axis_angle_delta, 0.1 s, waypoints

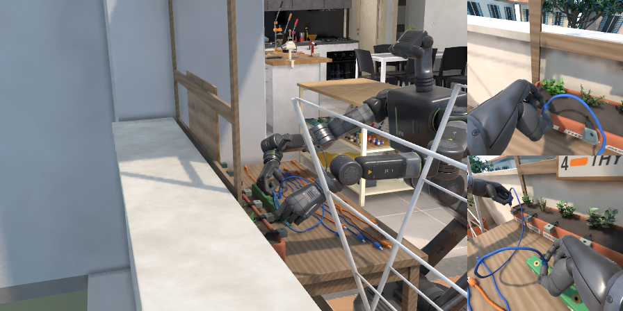R 644 112 72, -27 60 -75, 91 43 1, 2, tips 18 34 106, 18 58 108, 7 45 63, -10 43 56, -22 42 51. L 748 409 129, 39 -52 -76, -82 -57 -3, 2, tips 19 -34 106, 18 -57 108, 7 -45 63, -10 -43 56, -22 -41 51. Base. Camera 1185 1647 685, -23 -93 -27, -97 25 -4

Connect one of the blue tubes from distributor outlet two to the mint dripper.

right position: 0.1 -0.1 -0.9; rotation: 0.96 0.25 -0.09 1.4; gripper: 0.0; thumb: 0.1 1.6 -0.9; index: 0.3 -1.6 -1.0; middle: 0.0 0.1 -0.1; ring: 0.0 0.0 -0.2; little: 0.0 0.1 -0.1
left position: 0.0 -0.1 -0.3; rotation: -0.88 -0.37 0.31 1.6; gripper: 0.1; thumb: 0.1 -1.1 -0.6; index: 0.2 1.1 -0.7; middle: 0.0 0.0 0.0; ring: 0.0 0.0 0.0; little: 0.1 0.1 0.1
base: 0.0 0.0 0.0
